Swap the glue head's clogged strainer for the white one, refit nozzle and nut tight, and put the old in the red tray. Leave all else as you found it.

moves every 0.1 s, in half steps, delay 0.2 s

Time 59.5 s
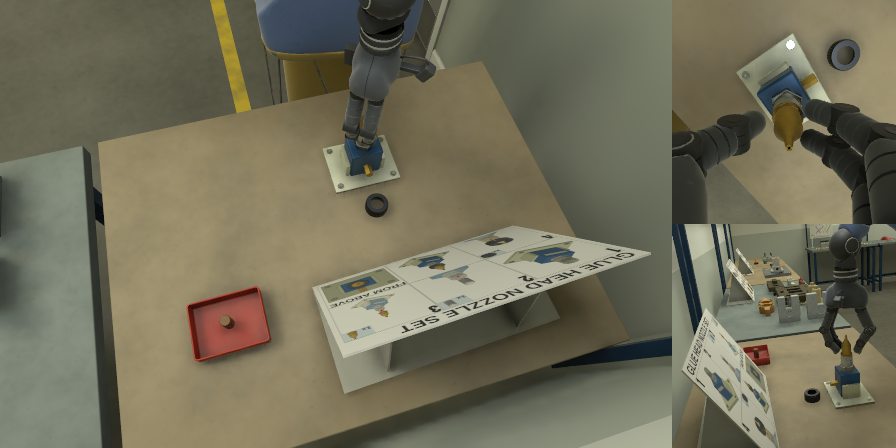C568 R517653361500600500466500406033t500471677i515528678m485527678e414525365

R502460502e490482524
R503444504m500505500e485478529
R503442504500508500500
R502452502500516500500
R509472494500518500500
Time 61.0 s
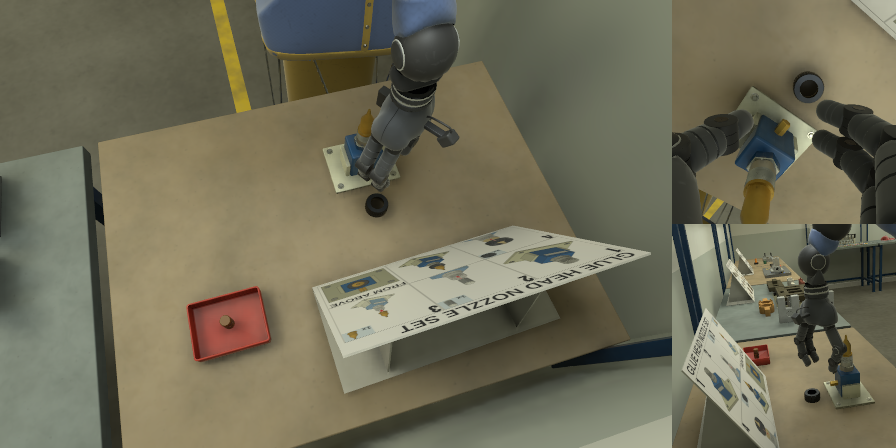C568 R528659343499600501434501425056t500460677i515539678m485538678e425531356

R489552482498522498500
R490536492498520498500
R495522497498520500500
R500510500498514500500
hold
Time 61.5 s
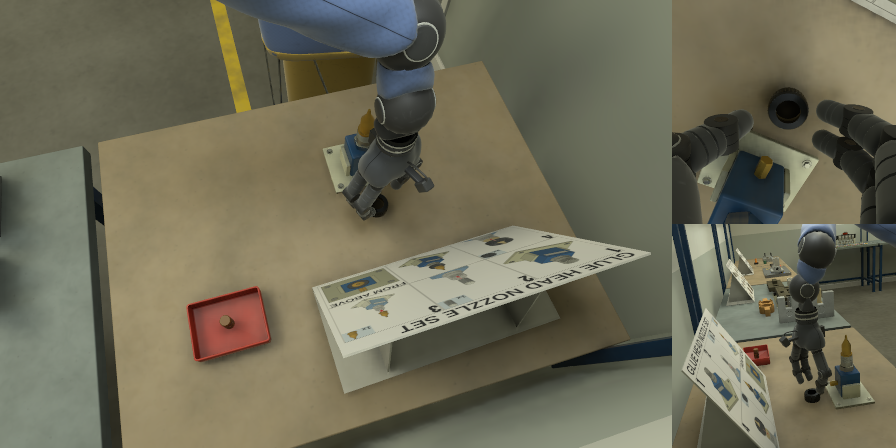C568 R525677336500600501419501441056t500460677i515539678m485538678e425542347

hold
R500504502
R500514502t500503500i500497500m500497500
R500524502t500505499i500496499
R500530502t500503500i500496500m500497500
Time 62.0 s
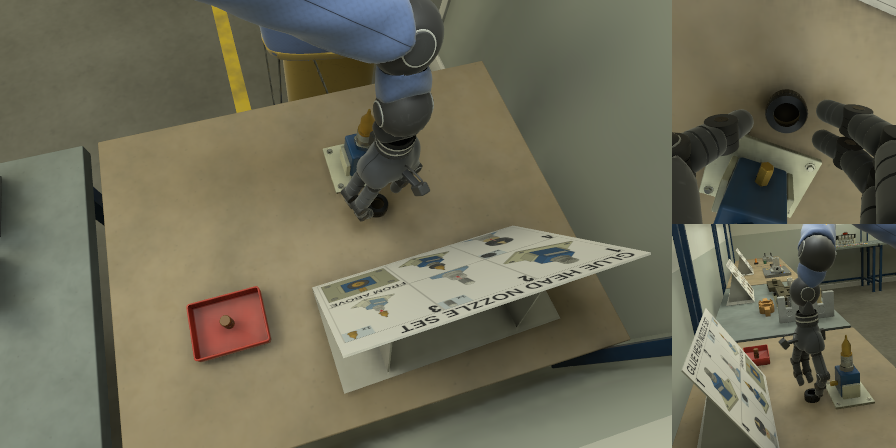C568 R525679335500600500417500444056t500460677i515539678m485538678e425544346

R500526502t500505500i500495500m500495500
R500516502t500504500i500495500m500495500
R502506502t500505500i500495500m500495500
Rt500505500i500495500m500495500
Rt500504499i500497499m500497499
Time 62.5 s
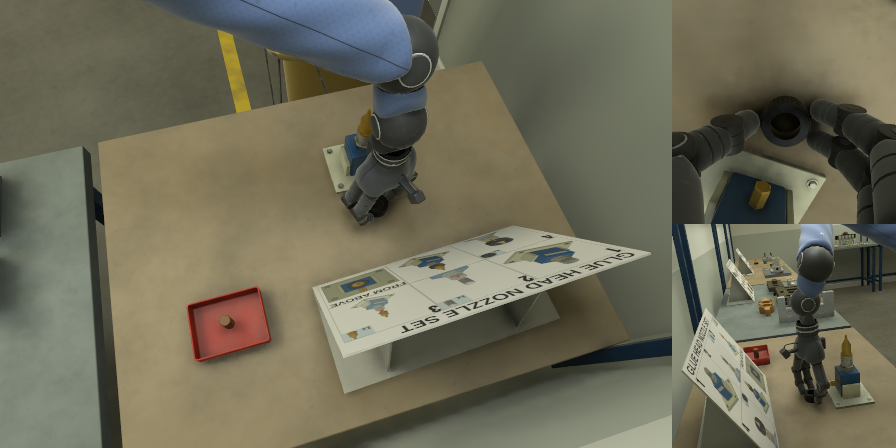C568 R525685335500600500417500444043t500467677i515532678m485532678e426548343

Rt500512496i500491497m500491497
Rt500519493i500485495m500485495
Rt500518494i500487496m500486496
Ri500487497
Rt500516495
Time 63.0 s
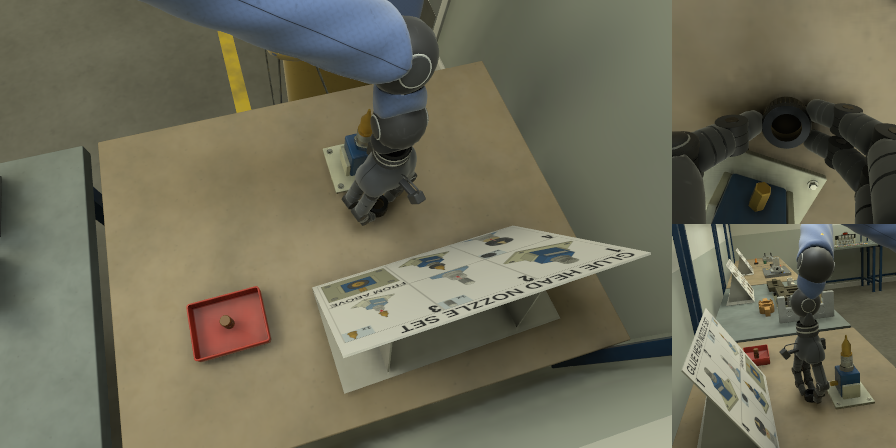C568 R525685335500600500417500444036t500470676i515529677m485529677e427548343

R501496504m500487497
R501486504500494500500e499490508
R502474502500488500500t500515496
R502450502500480500500
R501428506500470500500t500514496i500488497m500488497
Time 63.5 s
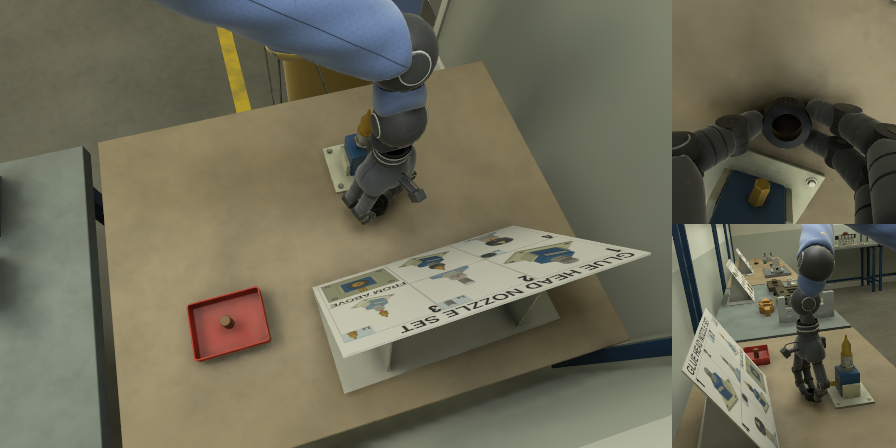C568 R524684335500600500418501443036t500471676i515529678m485529677e427547344

R498410511498466500500i500489497m500489497
R497398517500464502500t500513496i500490497m500490497e483438552
R498394523500464502500e481436556
R495396529500464500500t500512497m500491498e477442557
R491400540500464502500i500491498e473446557
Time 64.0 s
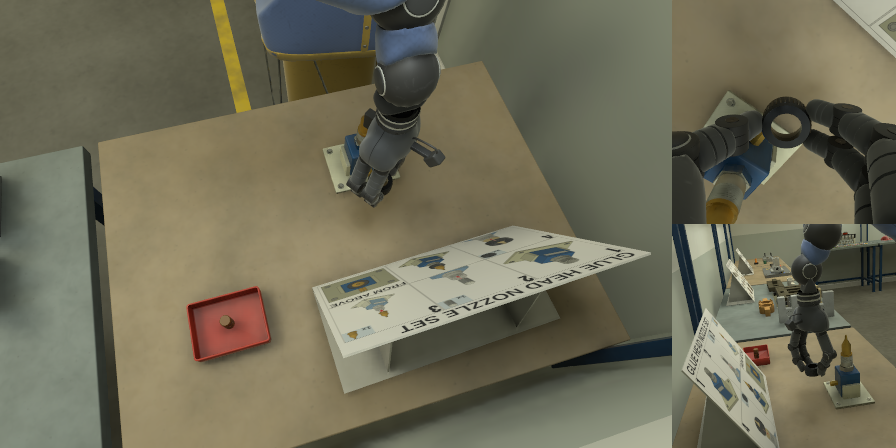C568 R524662338500600500439500421036t500470676i515529678m485529678e423535354

R488404549500466502500e472450560
R484418560502466502500e468456558
R481436568502464502500t500511497m500491498
R483466566502464502500
R486494557502466502500t500510497i500492498m500492498
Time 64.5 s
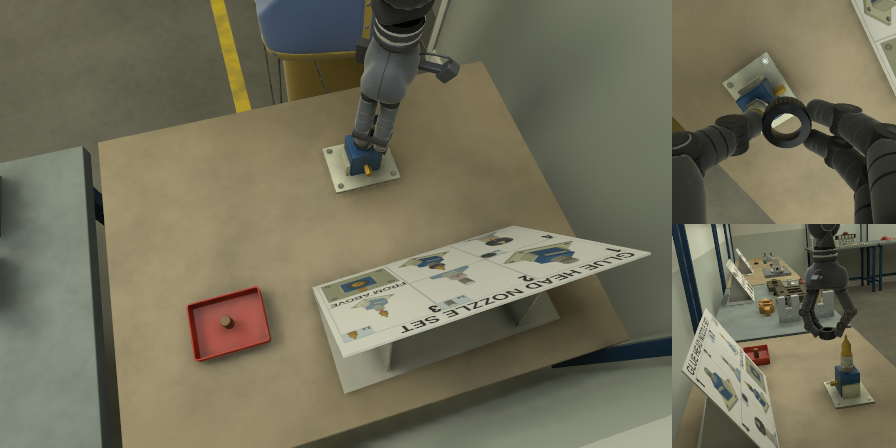C568 R520638350500600500468500405036t500470676i515529678m485529678e415519371

R492510536500466500500
R499514518500466500500
R501510508502480502500
R503502504502494502500
hold
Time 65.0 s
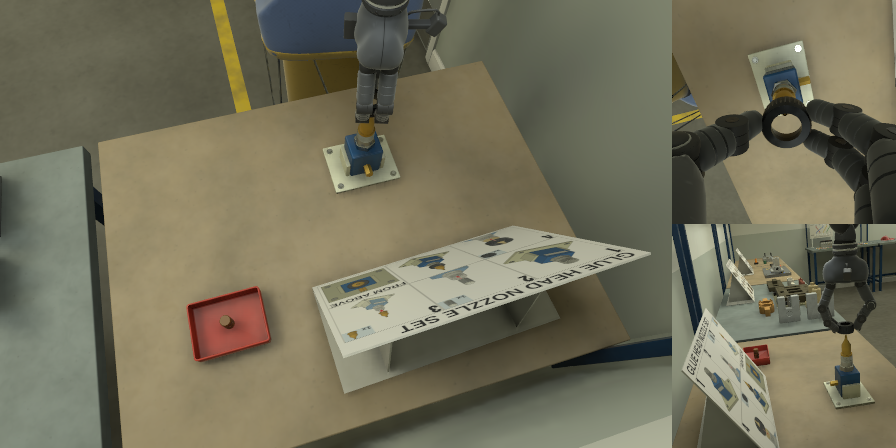C568 R517637360500600499499499400036t500470676i515529678m485529678e410517376

hold
R501508504e498502498
R501520504
R502530502
R502536502
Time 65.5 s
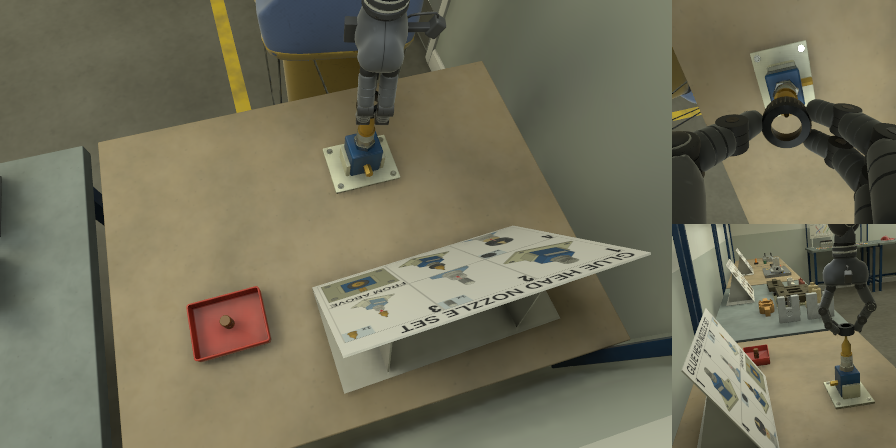C568 R517639361500600500500500400036t500470676i515529678m485529678e411517376

R502540502
R503538504
R503532504
R503528504e502512486
R500522502e500510488
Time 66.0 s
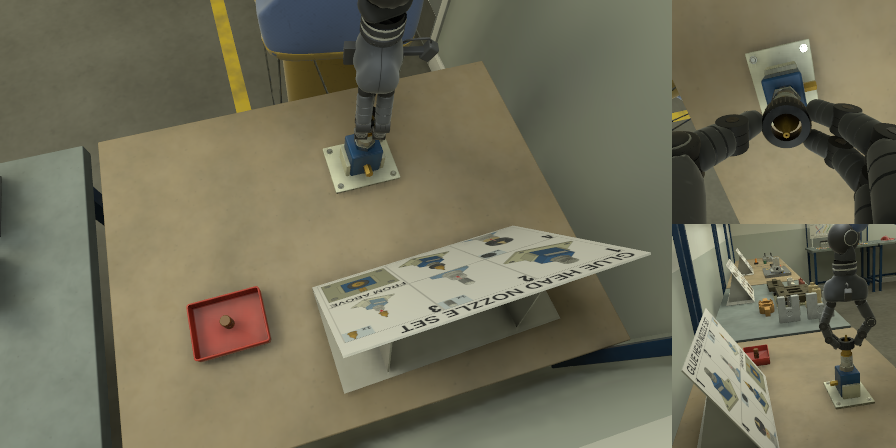C568 R517649360499600501500501400036t500470676i515529678m485529678e414521370

R500516502e500510488
R500512502e498508490
R502510502
R503504504
hold
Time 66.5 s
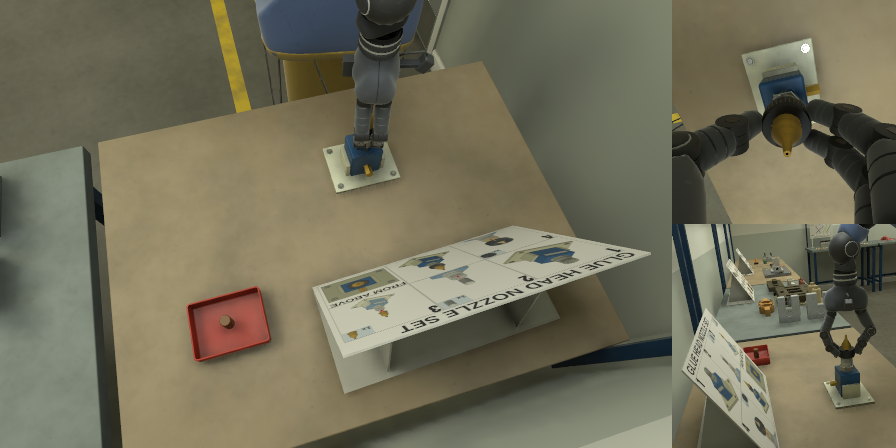C568 R517655360500600500500500400036t500470676i515529678m485529678e415523366

hold
R502498502500514500500
R502498502500532500500
R502498502500552500500
R502498502500570500500e493510493
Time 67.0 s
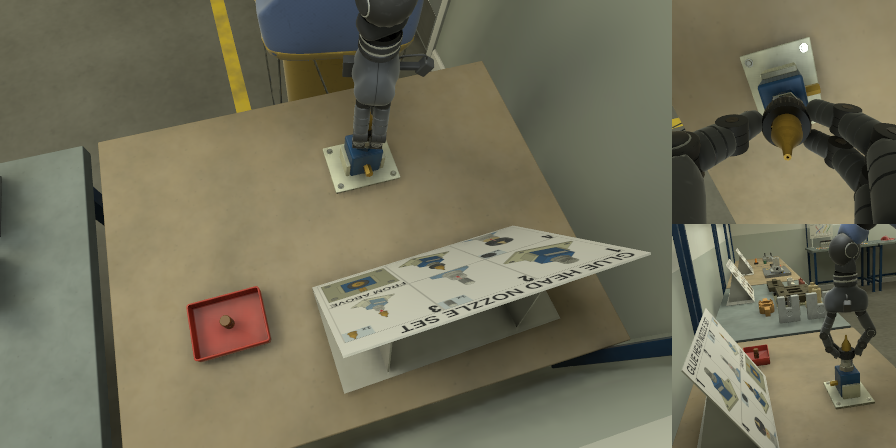C568 R517655360500600500492500400036t500470676i515529678m485529678e415524366

R502498502500584500500
R502498502500592500500e494512489
R502498502500594500500
R502500502500594500500e494512489
R502500500500596500500
